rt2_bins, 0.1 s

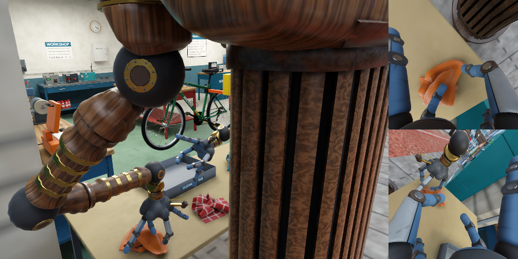R 550 -203 278, 0 95 -31, 100 0 0, 60, tips 0 -40 179, 146 0 158, 0 40 179, -143 0 160. L 437 32 76, 0 0 -100, -100 0 0, 58, tips 0 39 179, 143 0 160, 0 -38 179, -144 0 159. Base. Camera -329 498 789, 72 -63 -29, -66 -75 -3

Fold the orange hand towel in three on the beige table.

0 128 128 128 128 128 128 176 128 128 128 128 128 128 128 128 128 128 128 128 122 130 124 128 128 128 182 128 127 128 130 128 127 128 128 128 128 128 128 128 128 128
